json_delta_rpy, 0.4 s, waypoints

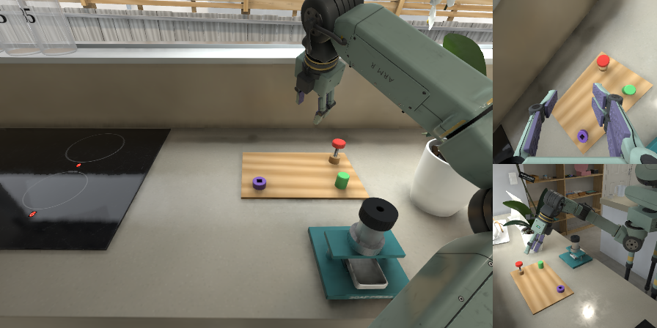R 819 22 212, 52 2 -85, -49 -81 -32, 60. Base. Head 16 37. Camera 239 24 454, 77 22 -61, 27 -96 0

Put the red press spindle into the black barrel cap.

{"arm": {"position": {"x": 22.0, "y": -51.1, "z": 32.5}, "rotation": {"roll": -3.6, "pitch": 24.9, "yaw": 10.0}}, "base": {"forward": 0.0, "left": -0.1, "turn_left": 0.0}, "head": {"pan": -0.1, "tilt": 0.0}}
